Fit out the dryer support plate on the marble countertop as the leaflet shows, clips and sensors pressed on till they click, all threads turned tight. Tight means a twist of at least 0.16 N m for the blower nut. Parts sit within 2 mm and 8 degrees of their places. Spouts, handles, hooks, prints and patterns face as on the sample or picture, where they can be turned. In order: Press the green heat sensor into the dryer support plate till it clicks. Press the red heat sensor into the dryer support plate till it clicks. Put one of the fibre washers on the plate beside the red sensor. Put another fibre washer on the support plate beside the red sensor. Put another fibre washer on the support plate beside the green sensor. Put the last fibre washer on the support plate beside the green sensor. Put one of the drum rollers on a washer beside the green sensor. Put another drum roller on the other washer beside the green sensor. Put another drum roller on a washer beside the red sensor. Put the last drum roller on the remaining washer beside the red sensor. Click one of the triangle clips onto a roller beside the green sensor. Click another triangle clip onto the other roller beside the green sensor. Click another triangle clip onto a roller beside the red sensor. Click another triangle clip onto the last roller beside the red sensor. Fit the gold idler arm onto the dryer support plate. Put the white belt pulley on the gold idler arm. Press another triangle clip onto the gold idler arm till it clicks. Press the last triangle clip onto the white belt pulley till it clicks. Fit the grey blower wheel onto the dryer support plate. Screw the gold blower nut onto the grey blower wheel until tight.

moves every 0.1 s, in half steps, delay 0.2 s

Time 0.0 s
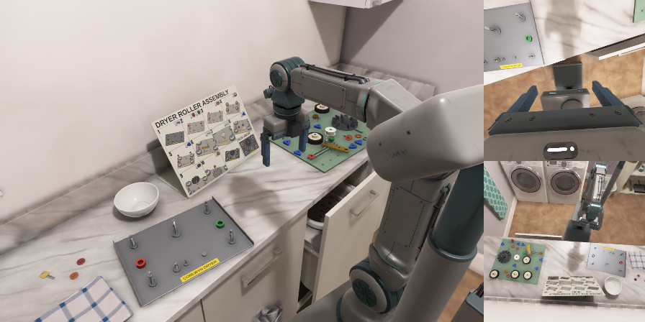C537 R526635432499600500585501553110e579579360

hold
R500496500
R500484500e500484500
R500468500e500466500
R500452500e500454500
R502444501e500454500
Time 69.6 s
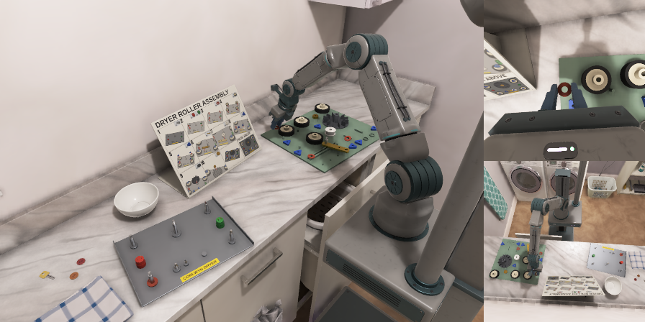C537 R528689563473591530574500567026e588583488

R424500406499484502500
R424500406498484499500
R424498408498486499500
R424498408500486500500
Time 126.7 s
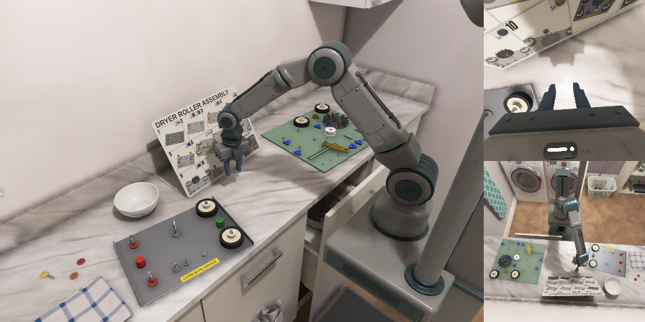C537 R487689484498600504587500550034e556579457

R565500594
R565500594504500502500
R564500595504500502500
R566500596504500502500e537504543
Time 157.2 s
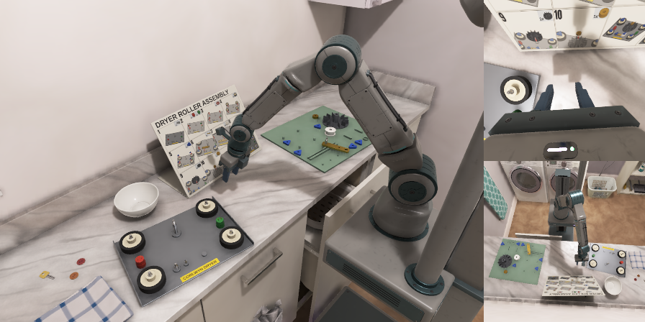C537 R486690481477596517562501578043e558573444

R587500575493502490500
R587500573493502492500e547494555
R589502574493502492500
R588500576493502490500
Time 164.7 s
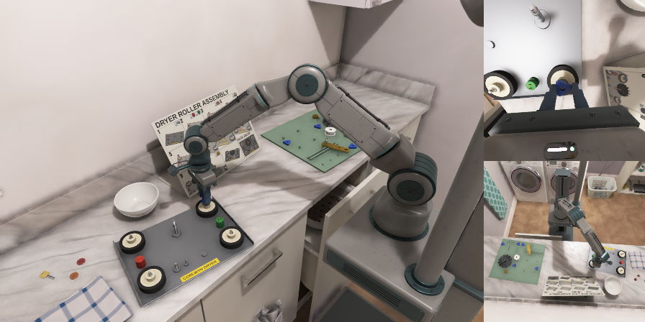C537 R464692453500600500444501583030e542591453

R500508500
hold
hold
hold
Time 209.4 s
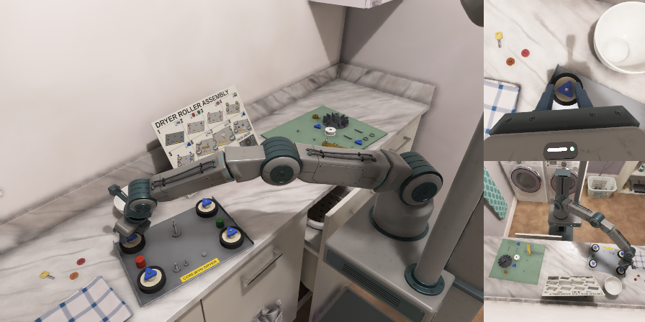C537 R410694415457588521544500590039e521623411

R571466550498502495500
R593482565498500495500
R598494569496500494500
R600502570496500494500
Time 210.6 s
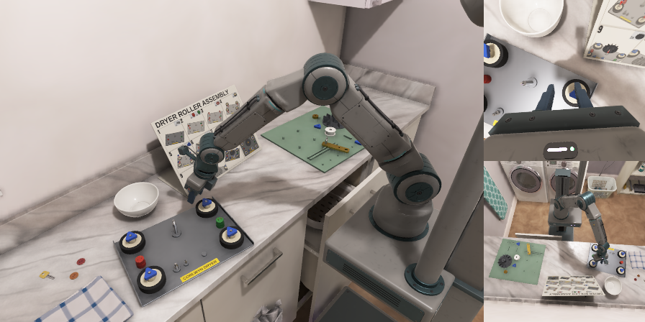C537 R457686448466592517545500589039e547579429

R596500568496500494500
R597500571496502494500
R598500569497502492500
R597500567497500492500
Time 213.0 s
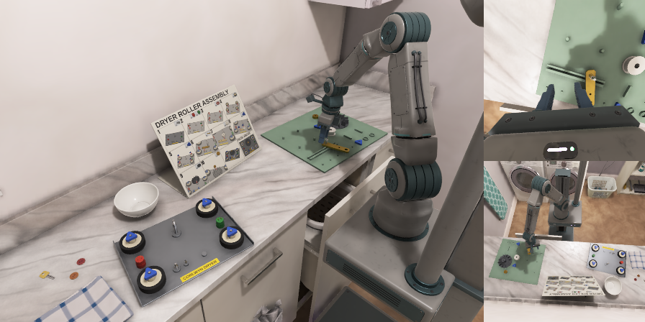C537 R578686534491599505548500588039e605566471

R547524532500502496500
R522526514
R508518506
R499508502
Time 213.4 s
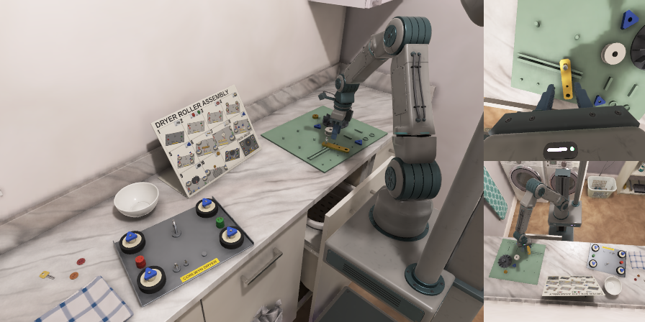C537 R592689544494600503549500587039e610570478

hold
hold
hold
hold
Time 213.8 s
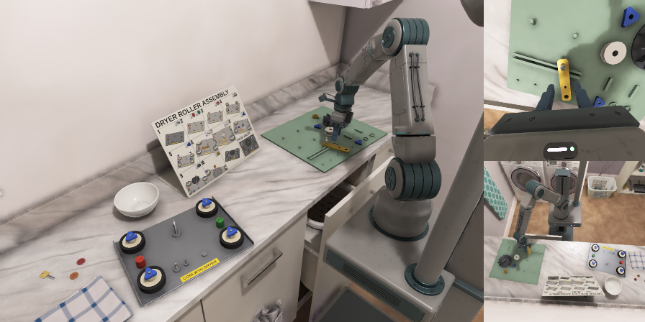C537 R592691544494600503549500587039e610572479

R500516500
R500532500503498499500
R500544500502498496500
R499544502502498496500
R499540502
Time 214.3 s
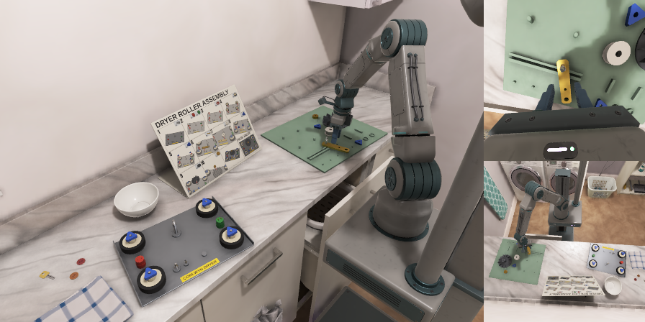C537 R592695544495600504548499588039e610573481

R500532500503500499500
R500520500
R498512499
hold
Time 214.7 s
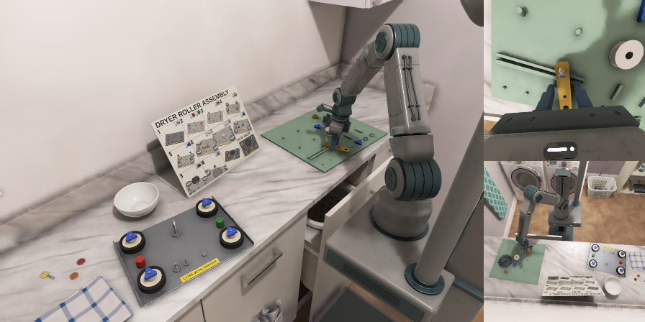C537 R592703544496600505548497588039e608576485

hold
hold
R501500498500500500461
hold
hold
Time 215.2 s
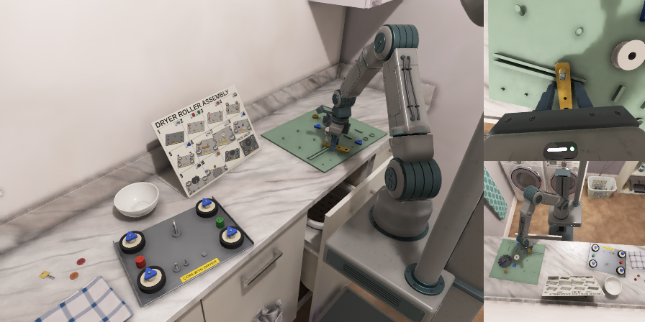C537 R592704544496600505548497588039e608577486

hold
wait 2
R500478500
R498454499
R486432487500506500500
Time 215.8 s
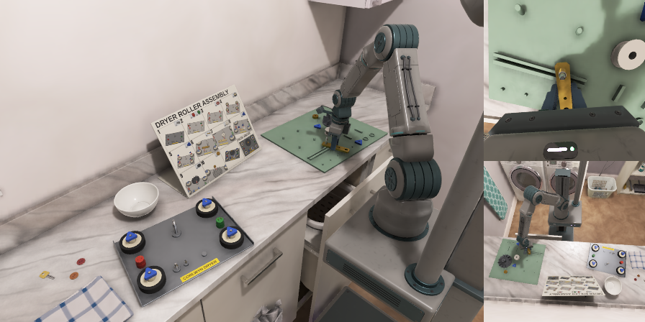C537 R592704544496600505548497588025e608577486

R470428469498512499500
R448448445498522499500
R432478427499530502500
R422496416499536502500
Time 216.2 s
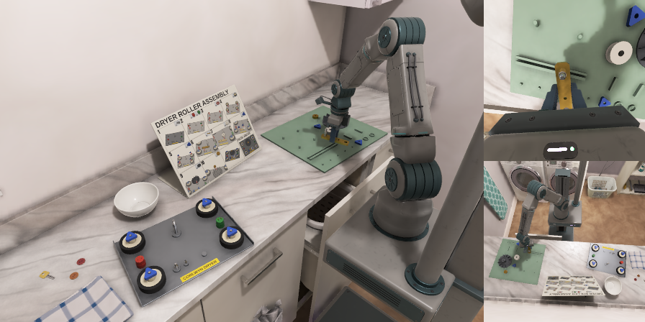C537 R588691540497600505553497585025e607571478

R420500415499536502500
R421500413498534499500
R420500415497534501500
R422498416497536501500
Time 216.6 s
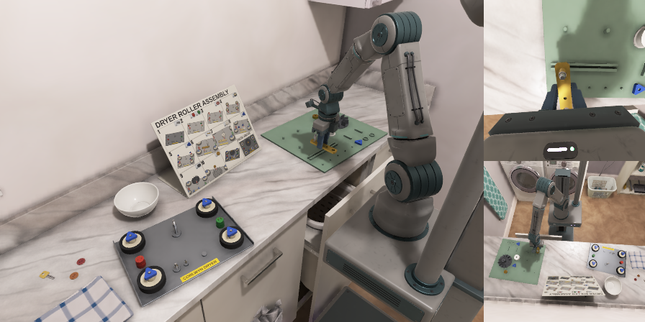C537 R574689526497600505570498572025e598565467

R422500416499536502500
R422500416500536500500
R420500415499536502500
R422500416497536501500
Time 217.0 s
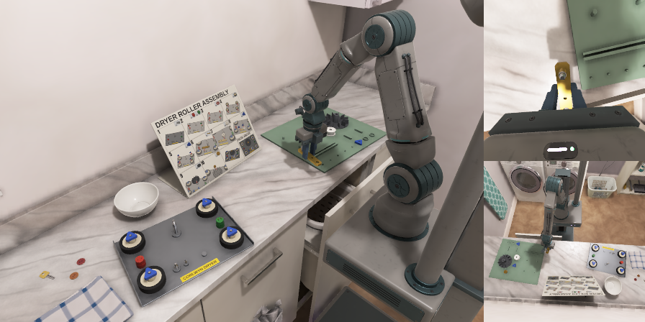C537 R556689506498600505587499550025e590562458

R422498416497534501500
R422498416497534501500
R419500417499536502500
R419500417499536502500
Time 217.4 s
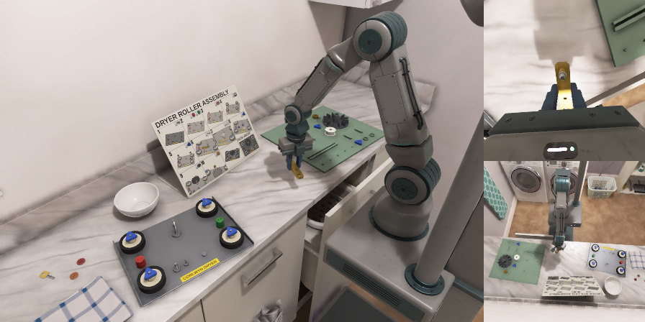C537 R540689489500600504596499527025e582562449

R419500417499536502500
R422500416499536502500
R423500414499536502500
R422498416497534501500
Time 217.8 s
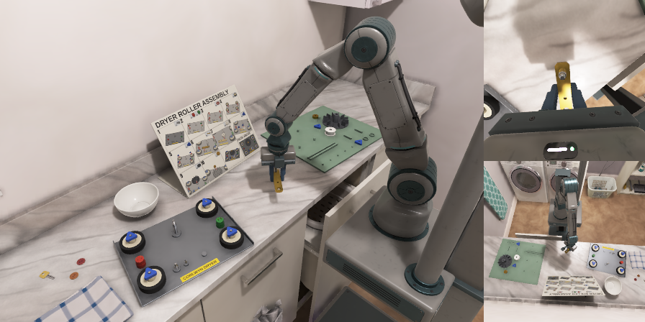C537 R523690471500600504600500502025e574563441

R420498415497534501500
R419500417499534502500
R422500416499536502500
R422498416499536502500
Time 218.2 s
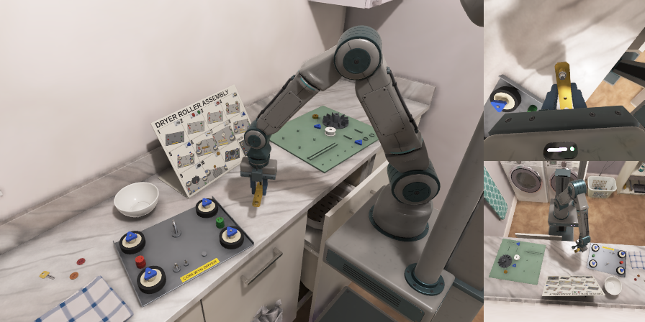C537 R507689454500600502597500478025e566566433

R422498416499536502500
R420500415499534502500e457530460
R420500415497534501500
R420500415497534501500
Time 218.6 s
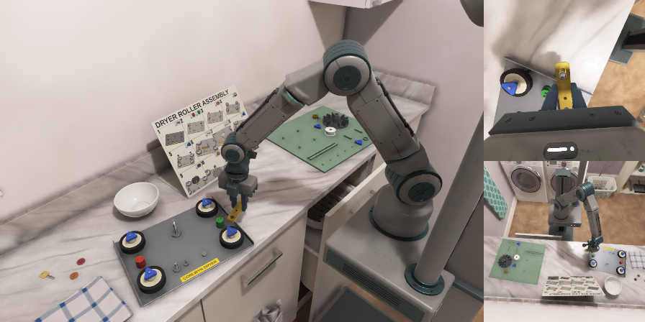C537 R491689436500600502589501454025e557570424

R422500416499536502500
R421498413499536502500
R422500416499534502500
R424508421499534502500
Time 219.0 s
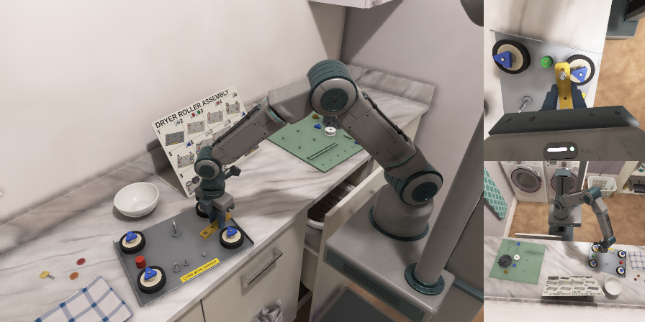C537 R477690421501600501577500436025e548578415

R432522427499532502500
R454536451499522502500
R478544477
R495534496
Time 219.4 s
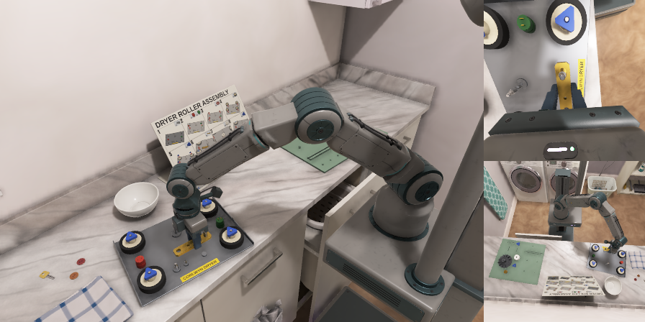C537 R461692403500600500558500418025e539589405

R500520500
R500508500
hold
hold
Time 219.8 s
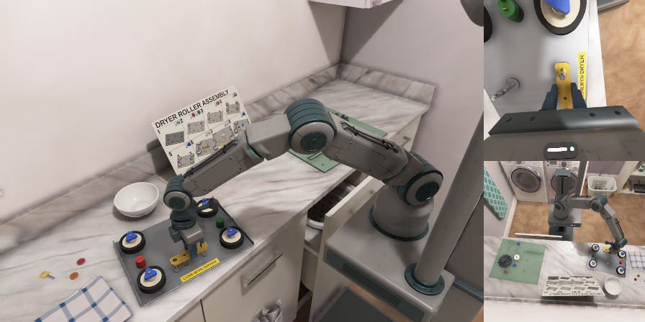C537 R459698401500600500556500417025e536595403

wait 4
R501502498
R501506498499500502500
R501512498
R500516500499498502500
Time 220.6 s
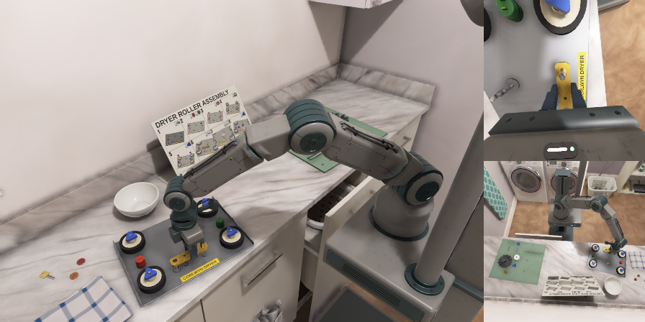C537 R459699401500600500556500417025e535595403

R500520500
R500520500
R502512501
R502504501
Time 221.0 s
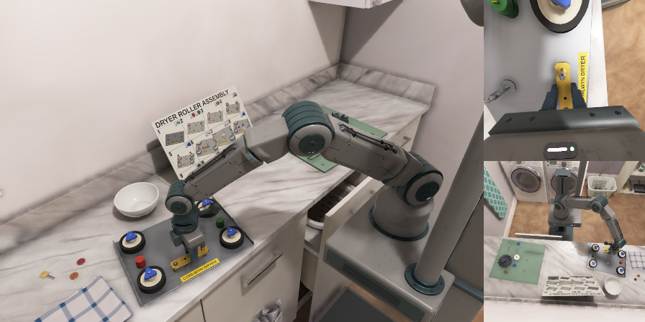C537 R459703401499600499557500418025e535596403

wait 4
R501498498
hold
hold
R501502498
R501506498
R501508498
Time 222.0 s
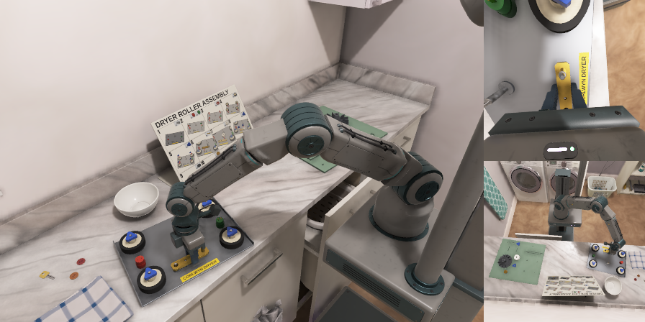C537 R459704401499600500556500417025e534597403

R503506499498500499510
R503504499498500499509
hold
R499500502
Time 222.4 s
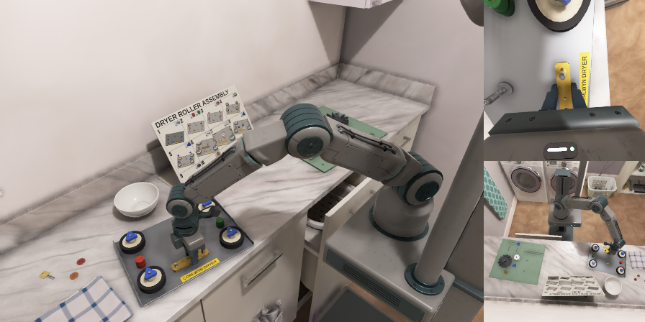C537 R459705401499600499556500417030e534597403

hold
hold
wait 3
R501500503
hold
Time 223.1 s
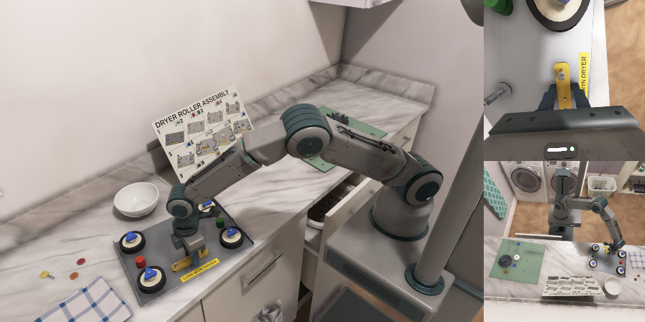C537 R459705401499600499556500417034e534598403

hold
hold
R500478500
R501452503
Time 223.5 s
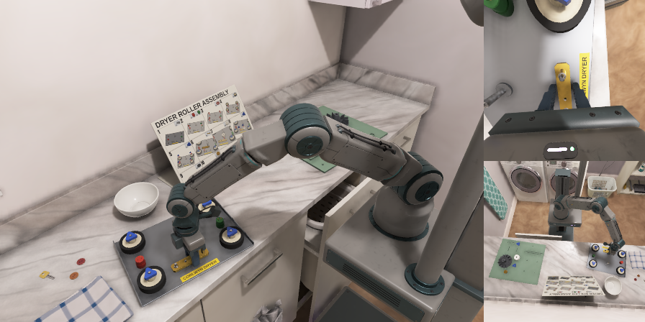C537 R459705401499600499556500417034e534598403

R509424513500498500500
R524416529500496500504
R543438555500492500500
R563472579500488500500
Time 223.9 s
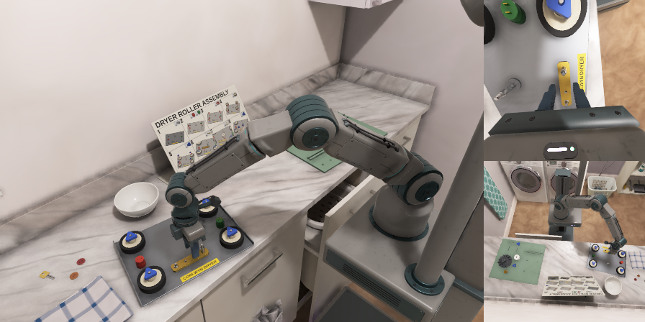C537 R460695403499600499557500418034e537593404

R572496592501486498503
R571500594501484498505
R572500592501484498500
R572500592500486500503
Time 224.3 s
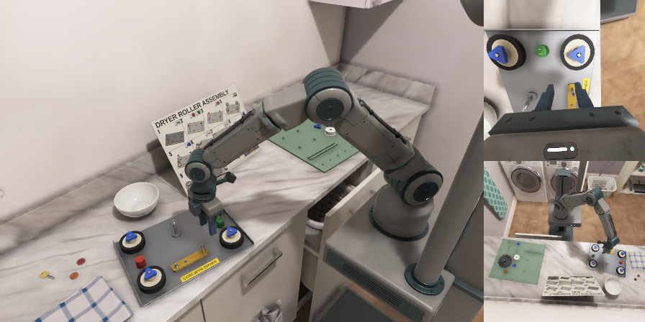C537 R473689419499600499564500423043e545581411

R572500592500486500500
R572500592500486500503
R572500592501486498500
R572500592501486498503
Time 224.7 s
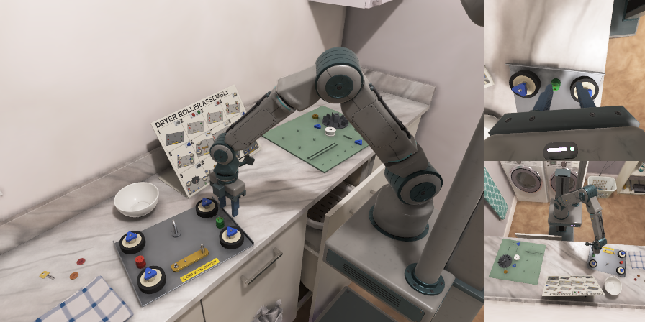C537 R487689438499600499572500430049e553574421

R572500592501484498500
R572500592500484500503
R572500592500486500500
R572500592500486500500
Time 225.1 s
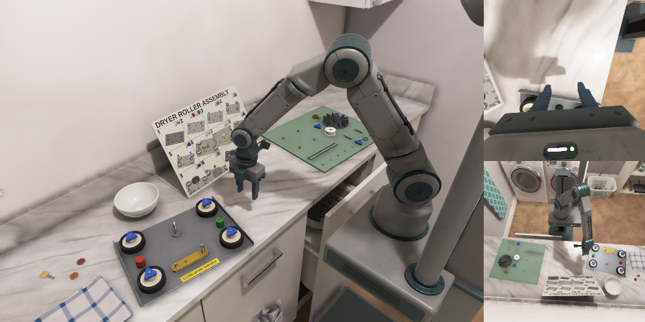C537 R502689457499600499579500438055e559569430

R570500592501486498500
R570500592501486498505
R572500592501486498500
R572500592500486500500
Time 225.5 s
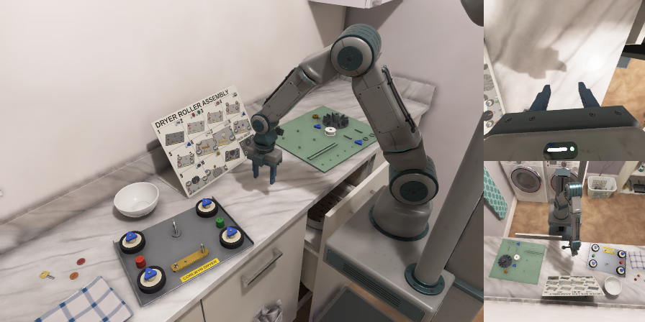C537 R516689475499600499585500447060e566566440

R572500592500486500500
R570500592500486500500e531502552
R570500592501486498500
R572500592501484498500
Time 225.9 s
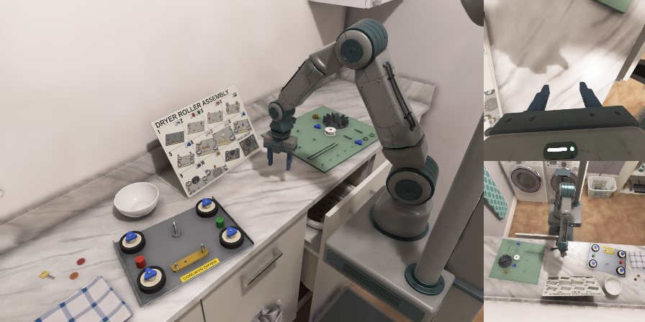C537 R531689494499600499590500456060e572566449

R570500592500484500500
R570500592500486500500
R571500594500486500500
R571500594500486500500
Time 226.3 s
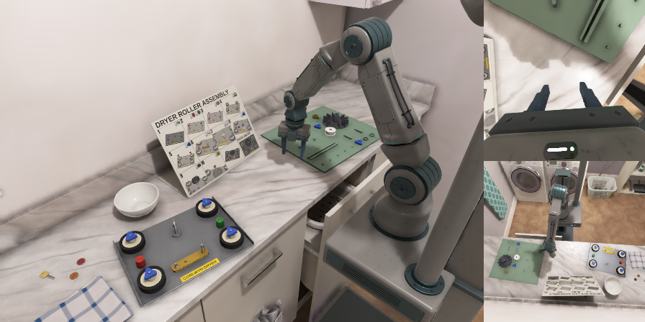C537 R545689513499600499594500466060e578567459

R570500592500486500500
R570500592503486499500
R570500592503486499500
R570500592501486498500
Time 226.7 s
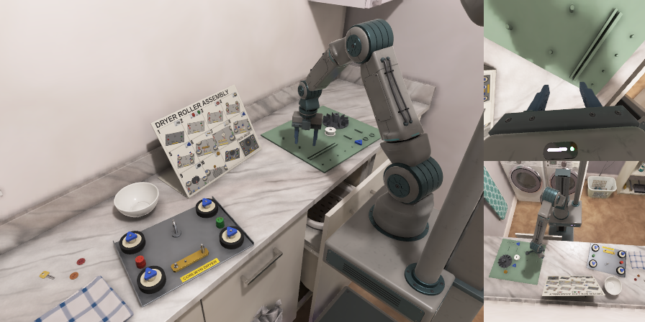C537 R560689532499600499597500475060e583571470

R571500594500484500500
R572500592500484500500
R572500592500486500500
R570502592500486500500
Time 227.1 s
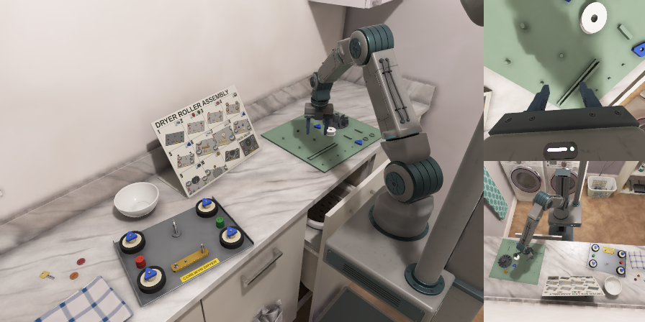C537 R574689551500600499599500486060e589576481

R568506591502486501500
R565514585503486499500
R547528561501490498500
R525540536
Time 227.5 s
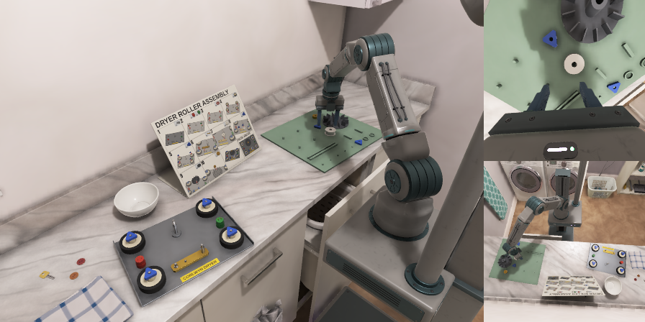C537 R589690570499600499600501496060e596585493

R509534513
R503520503502500501500
R500508500
hold
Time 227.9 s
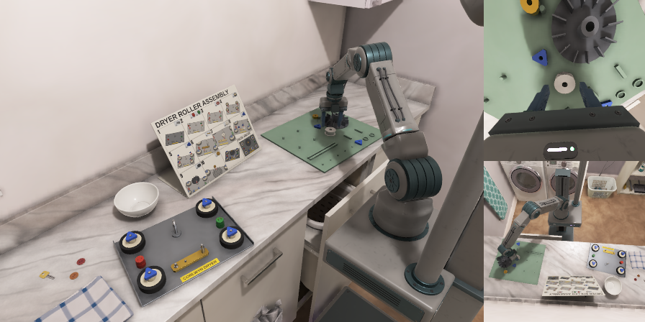C537 R594697577500600499600500499060e599594500

hold
hold
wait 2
R502514496
R501528494
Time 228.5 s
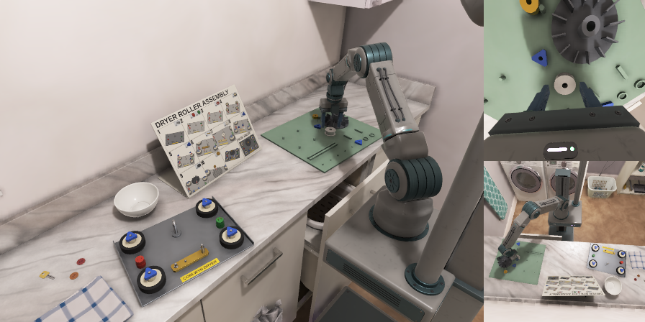C537 R594697577500600500600500499060e599594500

R501536494
R501534498
R501526498
R500518500
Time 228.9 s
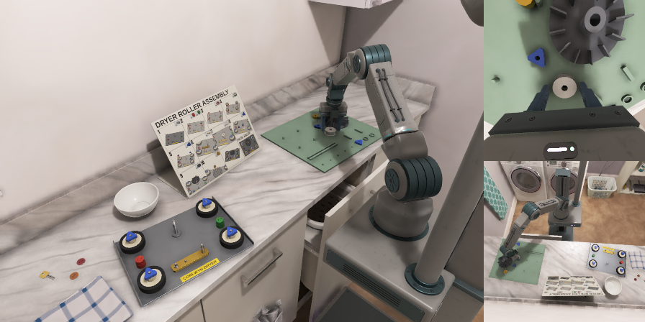C537 R594703576500600500600500499060e599596501

hold
hold
R500500500
R500500500500500500460
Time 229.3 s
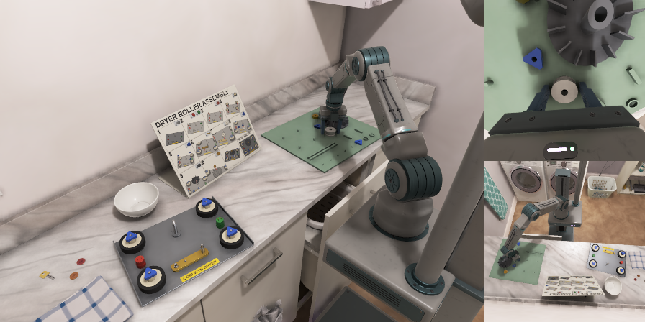C537 R594706576500600500600500499060e599598503

R500500500500500500460
R500500500500500500460
R500500500500500500490
R500500500500500500490
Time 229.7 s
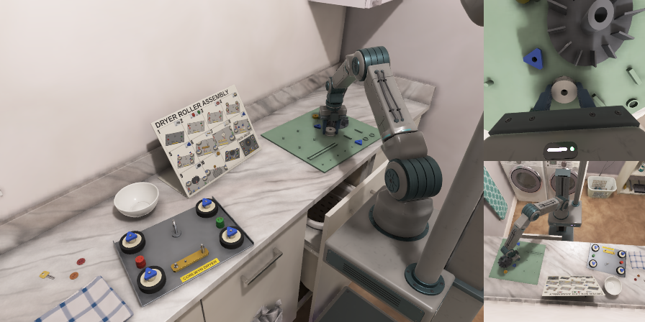C537 R594706576500600500600500499045e599598503

R500500500500500500490
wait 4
R501478498
R499452497
R491424487
R478418470
R458438443
R440472420
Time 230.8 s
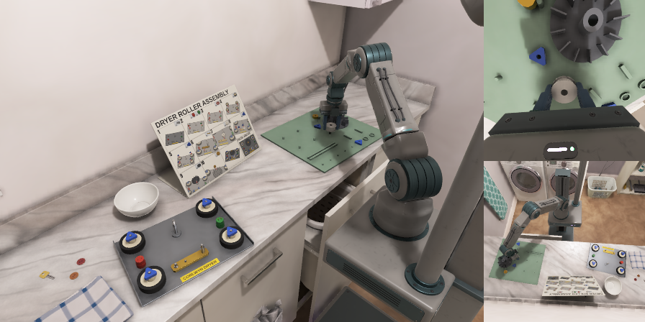C537 R594698575500600500600500499045e599593499

R431494407
R429500406
R429500406
R429500406
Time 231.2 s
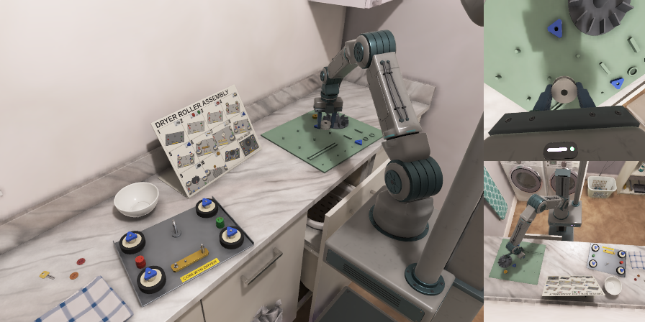C537 R583690561500600500600500499045e594581488

R431500407
R431500407
R431498407
R431498407
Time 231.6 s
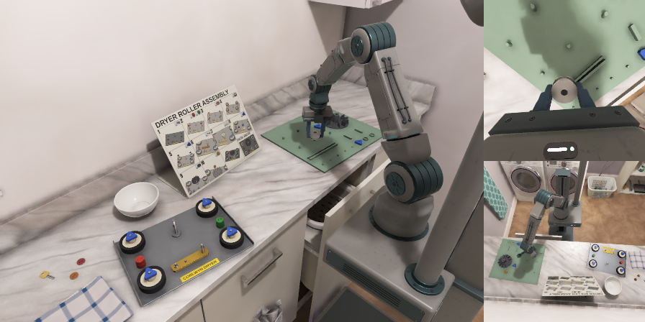C537 R568690542500600500600500499045e588573477

R431500407
R431500407
R431500407
R431500407
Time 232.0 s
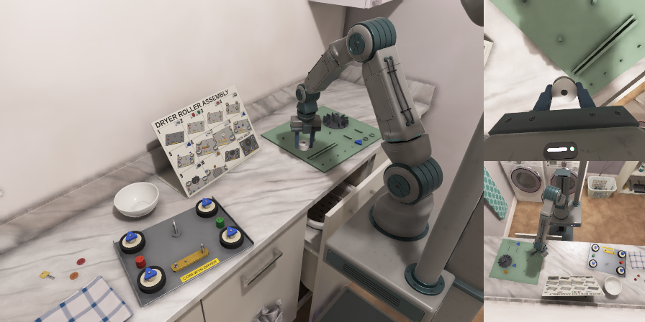C537 R556689525500600500600500499045e583569466

R431500407
R431498407
R430498408
R430500408
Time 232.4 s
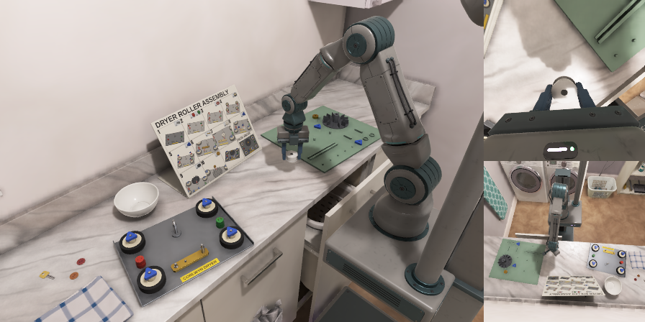C537 R540690503500600500600500499045e578566457

R430500408
R429500406
R429498406e476504467
R431500407
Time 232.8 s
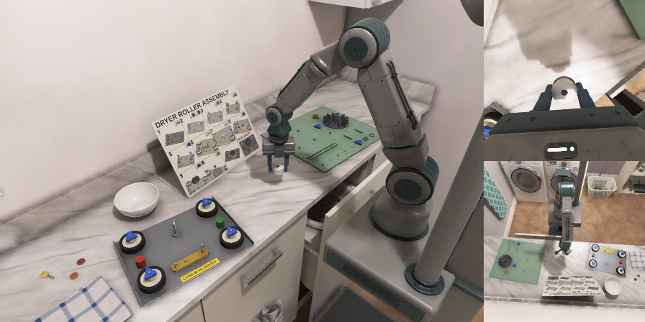C537 R525689484500600500600500499045e572565448

R432500409
R430500408
R428498408
R430500408
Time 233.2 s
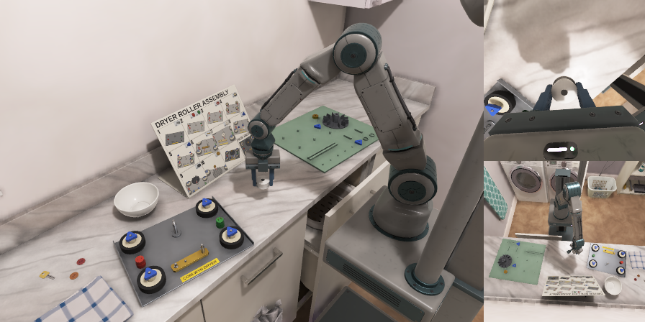C537 R511689465500600500600500499045e567566441

R431500407
R431500407
R429498406501500503500
R430498408
